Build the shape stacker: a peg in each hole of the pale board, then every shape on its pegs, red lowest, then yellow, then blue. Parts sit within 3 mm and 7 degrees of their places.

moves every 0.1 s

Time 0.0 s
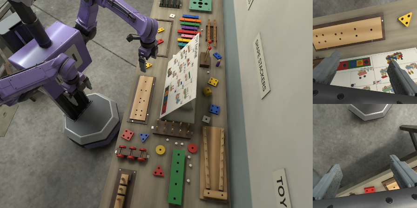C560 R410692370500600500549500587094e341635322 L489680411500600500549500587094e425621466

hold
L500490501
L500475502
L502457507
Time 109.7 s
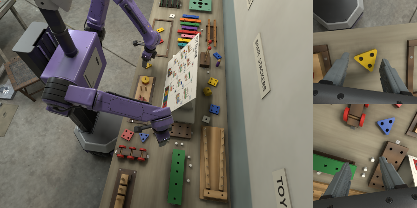C560 R503700320500600500465500594056e423624330 L484726454483598508541500591061e438619483

L500515501
L500518501
L500516501
L500512500
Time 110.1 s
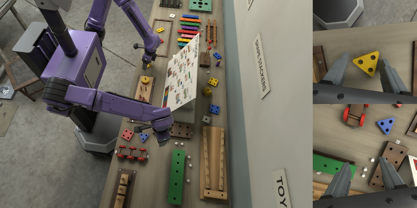C560 R503700320500600500465500594056e423624330 L484732455482598508541500591061e442620482

L500506500
hold
hold
hold
L500500500500500500475
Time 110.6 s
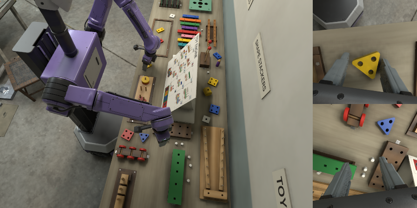C560 R503700320500600500465500594056e423624330 L484734455483598508541500591061e443621482

hold
hold
hold
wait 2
L498483492500501500500
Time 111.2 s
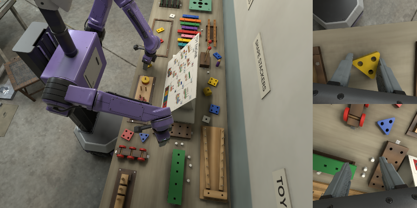C560 R503700320500600500465500594056e423624330 L484734455482598508541500591047e443621482

L495467483500503500500
L491456465500505500500e478490496
L487457450500506500500e483492488
L487462438500507500500e490495479
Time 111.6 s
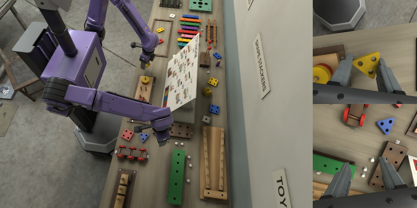C560 R503700320500600500465500594056e423624330 L481721444484598509546499589047e436618480

L488468433500507501500e504501481
L492475430500508501500e519508483
L495480428499508501500e523512474
L498488425499508500500e520514460
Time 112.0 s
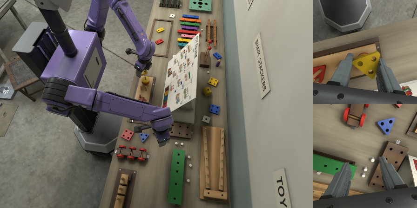C560 R503700320500600500465500594056e423624330 L478710419484598512555499584047e440619471

L498495424499508500500
L497504428499506500500
L497511437499505500500e519525458
L498518456e519523472
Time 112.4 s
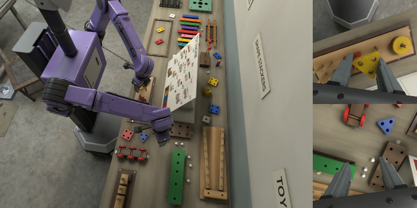C560 R503701319500600500465500594056e423624330 L477710392485598513561499579047e445626453

L499520475
L500515489
hold
hold
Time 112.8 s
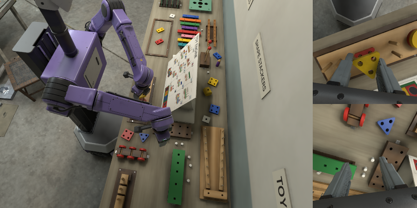C560 R503700320500600500465500594056e423624330 L477716386485598512562499578047e449631448

hold
hold
L500501500
L501503499
L501505499500499500500
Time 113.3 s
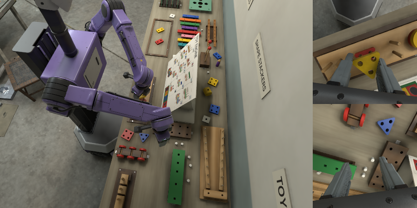C560 R503700320500600500465500594056e423624330 L477716386485598512562500578047e449631448

L501506500
L500506500
L500507500
L500507500
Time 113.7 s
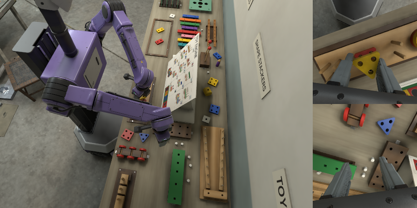C560 R503700320500600500465500594056e423624330 L477719385485598512561500579047e450632448

L500507500
L499506500
L499506500
L500506500
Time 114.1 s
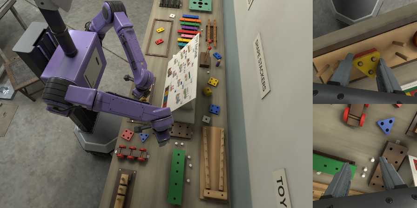C560 R503701320500600500465500594056e423624330 L477721385485598512561500579047e450633447

L500507500
L500507500e506504502
L500507501e507504503
L500506500e507504503
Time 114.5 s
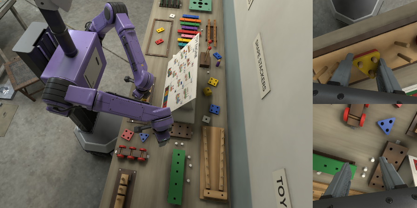C560 R503700320500600500465500594056e423624330 L477724386485598512562500579047e452634447

L500506500e505503501
L500506500e505504501
L500505500
hold
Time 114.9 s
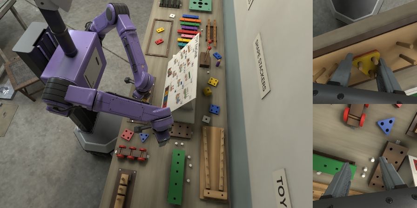C560 R503701320500600500465500594056e423624330 L477726385485598512562500579047e454635447

hold
L500501500500500500510
L500501500500500500509
hold
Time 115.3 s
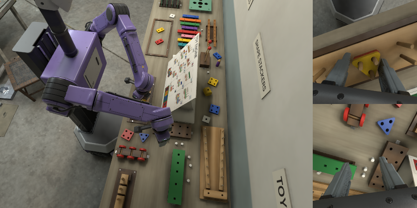C560 R503700320500600500465500594056e423624330 L477726385485598512561500579056e454635447

hold
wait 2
L500483500
L500466499
L500448494
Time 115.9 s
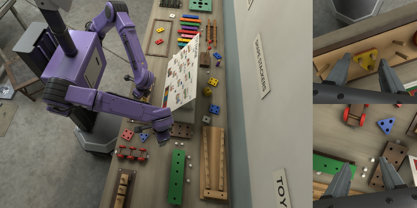C560 R503701320500600500465500594056e423624330 L477718385485598512561500579056e452634449

L498443489
L498446485
L498455485
L499466495
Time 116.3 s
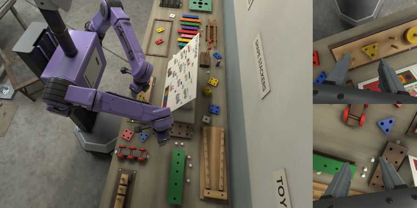C560 R503701320500600500465500594056e423624330 L476699380485598512562500579056e448630448

L500476507
L501493515e502494514
L501509515
L501522510
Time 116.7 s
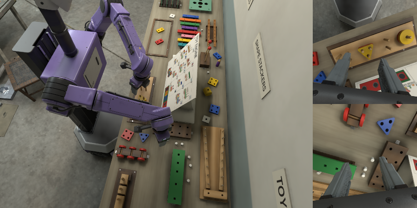C560 R503700320500600500465500594056e423624330 L477698385485598512561500579056e448629451

L501525505
L500518502
L500508501
hold
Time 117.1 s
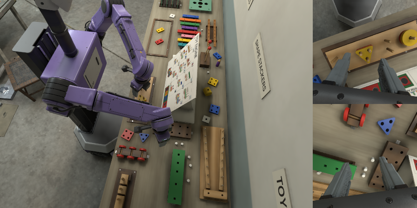C560 R503701319500600500465500594056e423624330 L477704386485598512562500579056e449629452

hold
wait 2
R500497500 L500497500
R500493501e500493499 L500493500e501493501
R500487501e500487499 L500487500e501487501
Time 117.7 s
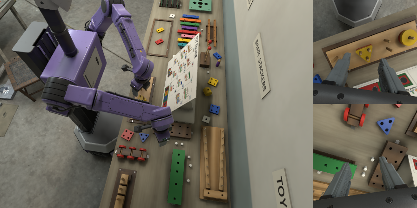C560 R503700320500600500465500594056e423623330 L477703386485598512562500579056e449629452

R499481500e500480499 L500481500e501480501
R499476500e500478500 L499477500e500477500
R500471500e499475500 L499471500e499475501
R500470500e499475500 L500470500e499474501
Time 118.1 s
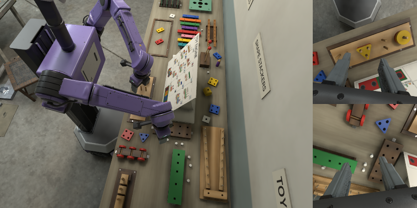C560 R503690320500600500465500594056e422615330 L477693386485598512562500579056e449621452

R500471500e500475500 L500471500e499474501
R500474500e500475500 L500474500e499475500
R500476500e500476500 L500475500e500475500
R500477500e501476500 L500477500e500476500
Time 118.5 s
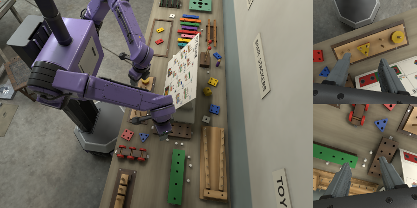C560 R503680320500600500465500594056e422606330 L477683386485598512562500579056e449611452

R499476500e500476500 L500476500e500476500
R500477500e500476500 L500477500e500476500
R500476500e500476500 L500476500e500476500
R500477500e501476500 L500477500e500476500
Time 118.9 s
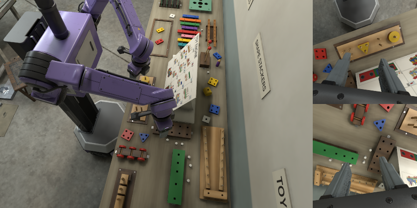C560 R503671320500600500465500594056e422597330 L477674385485598512562500579056e449602452

R500476500e500476500 L500476500e500476501
R500475501e500476500 L500476500e500476501
R500476501e500476500 L500476500e500476501
R500477500e500476500 L500477501e500476500
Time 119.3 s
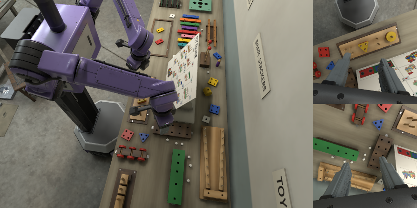C560 R503662320500600500465500594056e422588330 L477665385485598512562500579056e449593452

R499476500e500476500 L500476501e500475500
R500476500e500476500 L500476500e500475500
R500474500e500475500 L500474500e500475500
R500475500e500475500 L499475500e500475500
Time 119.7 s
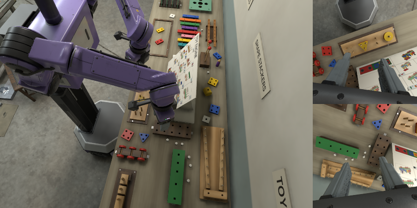C560 R503654320500600500465500594056e422579330 L477657386485598512562500579056e449584452

R500475500e500475500 L500475500e500475500
R500477501e500476500 L500477500e500475500
R500480500e501476500 L500480500e501476500
R500485500e501480500 L500485500e501480500
